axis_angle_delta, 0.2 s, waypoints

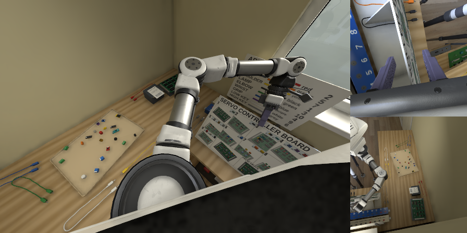R 407 -457 257, -46 28 -84, -44 75 49, 50. Base. Head -15 55. Camera 240 -19 688, 56 -15 -82, -26 -97 0

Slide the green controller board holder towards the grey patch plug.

position: 0.8 -0.5 1.6
base: 0.0 0.0 0.0
